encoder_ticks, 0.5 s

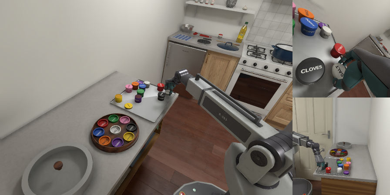R joints 57 90 105 -10 -54 16, 416 -592 896, 0 0 -100, 34 -94 0, 47, tips 15 15 122, 24 77 123, 6 77 123, -8 30 72, -17 31 63. Torso joints 601. Camera 508 419 1565, 5 -80 -60, -99 -13 9
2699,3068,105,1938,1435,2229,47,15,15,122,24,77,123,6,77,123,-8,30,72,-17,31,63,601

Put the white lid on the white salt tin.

2667,3121,160,1948,1384,2212,33,16,39,116,23,63,121,5,63,119,-8,29,66,-16,30,58,600
